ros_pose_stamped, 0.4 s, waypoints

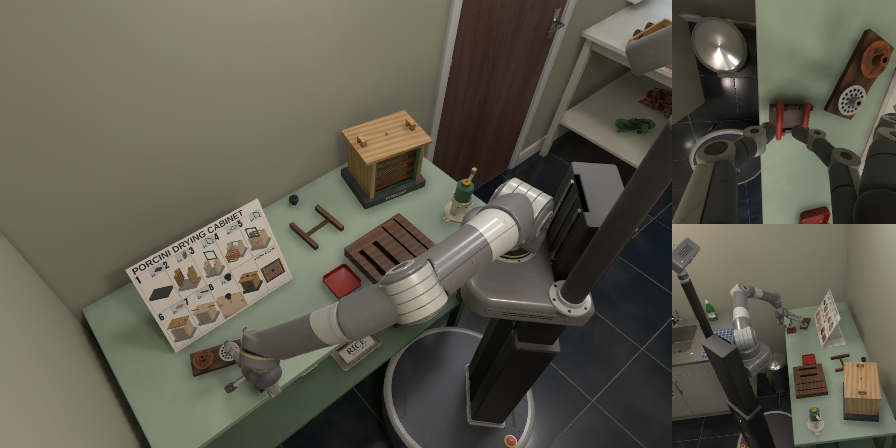R 655 286 72, 15 -16 -97, 69 -69 22, 20, tips 0 -23 176, 30 122 159, 0 20 178, -30 125 157. Base. Camera 372 781 1357, 9 -63 -77, -99 -12 -1
pose: {position: {x: 0.6546, y: 0.2860, z: 0.0723}, orientation: {x: 0.918, y: 0.380, z: 0.039, w: 0.106}}
gripper: {position: 0.0201}
thumb: {thumb_x: 0.0000, thumb_y: -0.0230, thumb_z: 0.1756}
index: {index_x: 0.0303, index_y: 0.1224, index_z: 0.1591}
middle: {middle_x: 0.0000, middle_y: 0.0205, middle_z: 0.1782}
ring: {ring_x: -0.0303, ring_y: 0.1246, ring_z: 0.1571}
base: {forward: 0.0000, left: 0.0000, turn_left: 0.000}

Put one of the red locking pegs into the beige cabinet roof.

pose: {position: {x: 0.6567, y: 0.2840, z: 0.0349}, orientation: {x: 0.919, y: 0.378, z: 0.043, w: 0.104}}
gripper: {position: 0.0210}
thumb: {thumb_x: 0.0000, thumb_y: -0.0229, thumb_z: 0.1757}
index: {index_x: 0.0303, index_y: 0.1250, index_z: 0.1566}
middle: {middle_x: 0.0000, middle_y: 0.0208, middle_z: 0.1783}
ring: {ring_x: -0.0303, ring_y: 0.1247, ring_z: 0.1573}
base: {forward: 0.0001, left: 0.0000, turn_left: 0.000}
